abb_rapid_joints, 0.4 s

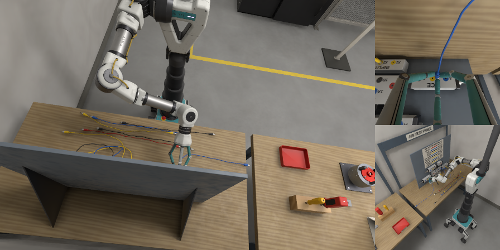R joints 78 12 -116 101 23 -77 52, 648 87 933, 73 0 -68, 34 87 36, 12, tips 0 -12 200, 7 7 197, -13 7 199. Torso joints 457. Base. Camera 911 23 1964, -45 7 -89, -10 99 13
MoveAbsJ [77.6,12.1,-116.1,100.5,22.6,-77.3,52.2], vmax, fine, tool0;
g_MoveTo 12.1;
Set_thumb [0.0,-12.0,199.7];
Set_index [7.2,7.4,197.1];
Set_middle [-13.0,7.5,199.4];
Set_torso [456.6];
Set_base [0.0,0.0,0.0];

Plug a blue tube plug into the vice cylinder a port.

MoveAbsJ [78.2,12.2,-116.9,98.6,22.4,-73.2,50.6], vmax, fine, tool0;
g_MoveTo 0.0;
Set_thumb [0.0,-4.0,197.2];
Set_index [1.4,-3.9,193.1];
Set_middle [-12.9,7.4,199.4];
Set_torso [455.7];
